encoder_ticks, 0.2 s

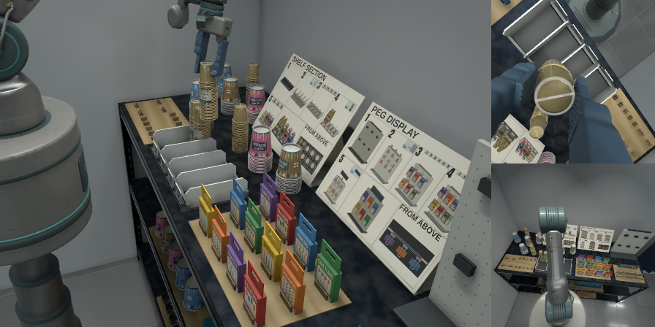R joints -15 33 99 0 61 -22, 516 128 320, -23 -6 -97, -58 81 9, 42. Torso joints 368. Base. Camera 149 -1048 746, 34 79 -51, 92 -38 2
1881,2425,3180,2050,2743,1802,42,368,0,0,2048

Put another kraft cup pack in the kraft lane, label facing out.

1819,2423,3183,2110,2731,1946,40,368,0,0,2048
